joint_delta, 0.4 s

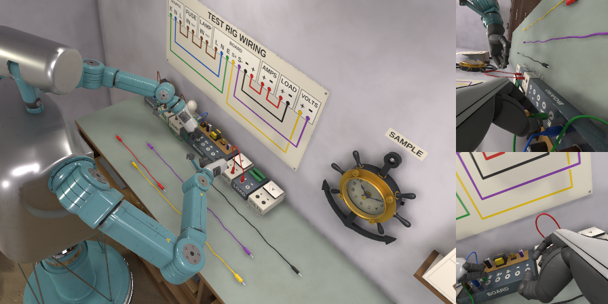R joints 44 56 -60 112 7 -30 129, 557 -168 127, 36 79 -50, 91 -42 0, 13, tips 17 27 107, 17 67 108, 7 43 74. L joints 77 17 -83 66 92 -34 -73, 629 -7 82, 56 -12 -82, 15 99 -3, 0, tips 15 -35 124, 16 -55 126, 7 -45 63. Torso joints 297. Base. Camera -82 -793 1136, 52 44 -73, 74 -65 13

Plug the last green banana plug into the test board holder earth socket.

R501499499499501500499501t500500500i500500500m500500500 L488497503488504504482500t504477491i504522490m500500500 B500500500
